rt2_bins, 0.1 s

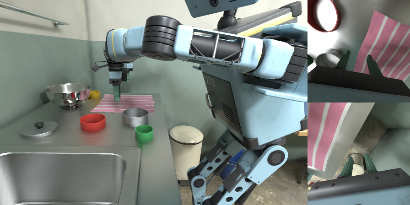R 530 -447 983, -1 -1 -100, 65 -76 0, 34. L 538 -45 988, 0 1 -100, 1 -100 -1, 51. Base. Camera 444 676 1205, -9 -94 -32, -100 9 3

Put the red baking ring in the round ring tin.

0 128 128 128 128 128 128 176 128 128 128 128 128 128 138 142 124 138
